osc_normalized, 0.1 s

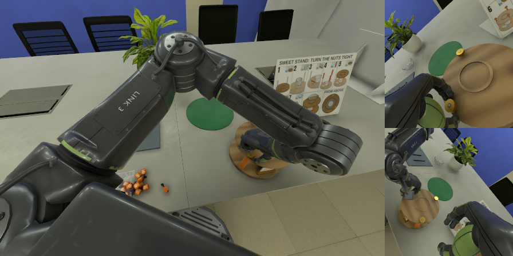R 422 -320 345, -2 -1 -100, 51 86 -2, 36, tips 15 21 125, 23 72 125, 6 73 125, -10 40 66, -22 39 60. L 356 -91 127, -2 0 -100, -80 -60 2, 37, tips 15 -21 124, 24 -73 125, 7 -72 125, -10 -40 66, -22 -39 60. Base. Head 20 50. Camera 93 23 507, 60 22 -77, 34 -94 0

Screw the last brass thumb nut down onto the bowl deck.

[0.000, 0.000, 0.000, 0.000, 0.000, 0.000, 0.25, 0.000, 0.000, 0.000, 0.000, 0.000, 0.000, 0.000, 0.000, 0.000, 0.000, 0.000, 0.000, 0.000, 0.000, 0.000, 0.000, 0.000, 0.000, 0.000, 0.000, 0.000, 0.26, 0.000, -0.013, 0.003, 0.000, 0.016, 0.000, 0.000, 0.013, 0.003, 0.000, 0.000, 0.000, 0.000, 0.000, 0.000, 0.000, 0.000, 0.000, 0.000, 0.000]
